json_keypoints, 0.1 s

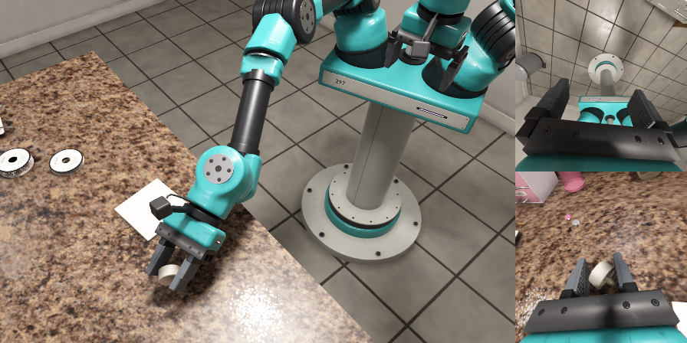R 1007 -143 59, 88 -5 -47, -6 -100 0, 38. L 525 77 241, 0 0 -100, -18 -98 0, 94. Camera 1206 132 680, -57 -32 -76, -50 87 1
{"right": {"points": [901.0, -137.5, 116.0, 1008.2, -114.2, 59.3, 1005.0, -172.6, 59.4]}, "left": {"points": [524.5, 77.5, 360.6, 514.6, 21.3, 240.7, 534.6, 133.5, 240.6]}}

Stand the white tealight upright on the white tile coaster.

{"right": {"points": [886.4, -118.5, 122.7, 995.6, -113.0, 66.0, 984.1, -167.6, 66.1]}}
